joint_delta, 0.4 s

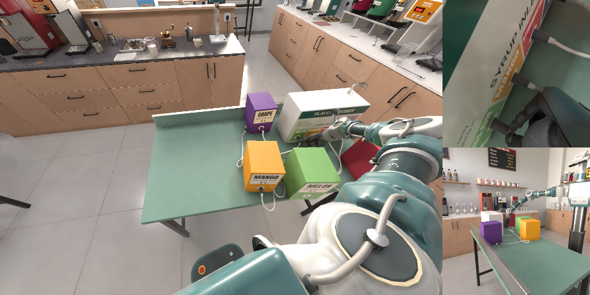R joints 74 79 -126 49 -27 38 -123, 423 -656 54, 55 56 -62, -12 -69 -72, 0, tips 16 38 124, 16 56 127, 6 44 65, -10 42 58, -22 41 52. Torso joints 837. Base. Camera 121 -38 690, 56 -24 -80, -40 -92 0

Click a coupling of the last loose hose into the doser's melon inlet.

R497500501499502501497517t499487501i498512499m500498508r500499506l500498506 B500500499
